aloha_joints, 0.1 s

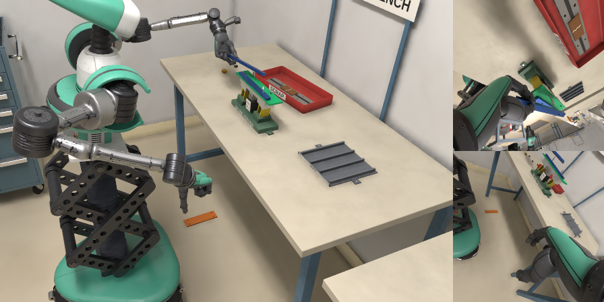R joints 82 148 -94 131 130 -55 -75, 187 -444 912, 0 -1 -100, 76 65 0, 66, tips 15 6 124, 24 87 126, 6 87 126, -10 40 66, -21 39 60. L joints 88 48 -71 64 127 -83 105, 607 177 1044, 1 -100 -5, 0 -5 100, 0, tips 15 -40 123, 24 -52 124, 9 -57 126, -10 -43 56, -22 -42 51. Torso joints 232. Base. Camera -110 -1314 1750, 34 74 -58, 91 -40 2
[1.541, 0.830, -1.243, 1.111, 2.215, -1.453, 1.836, 0.00, 0.015, -0.040, 0.123, 0.024, -0.052, 0.124, 0.009, -0.057, 0.126, -0.010, -0.043, 0.056, -0.022, -0.042, 0.051, 1.425, 2.576, -1.644, 2.293, 2.262, -0.965, -1.310, 0.69, 0.015, 0.006, 0.124, 0.024, 0.087, 0.126, 0.006, 0.087, 0.126, -0.010, 0.040, 0.066, -0.021, 0.039, 0.060, 0.232, 0.000, 0.000, 0.000]

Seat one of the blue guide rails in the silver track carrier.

[1.570, 0.835, -1.246, 1.115, 2.192, -1.475, 1.854, 0.00, 0.021, -0.073, 0.105, 0.020, -0.039, 0.118, 0.004, -0.035, 0.112, -0.010, -0.042, 0.056, -0.022, -0.042, 0.051, 1.426, 2.577, -1.645, 2.293, 2.262, -0.966, -1.310, 0.69, 0.015, 0.006, 0.124, 0.023, 0.087, 0.126, 0.006, 0.087, 0.126, -0.010, 0.040, 0.065, -0.021, 0.039, 0.060, 0.232, 0.000, 0.000, 0.000]
